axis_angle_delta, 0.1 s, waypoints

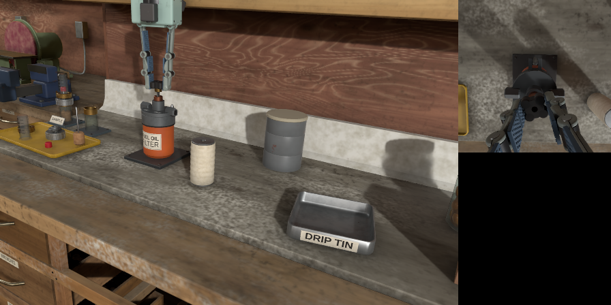R 558 349 190, 1 0 -100, 67 -74 1, 29. Base. Camera 197 -452 342, 55 76 -35, 82 -57 6

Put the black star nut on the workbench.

position: 0.0 0.0 0.0; gripper: 0.0
base: 0.0 0.0 0.0
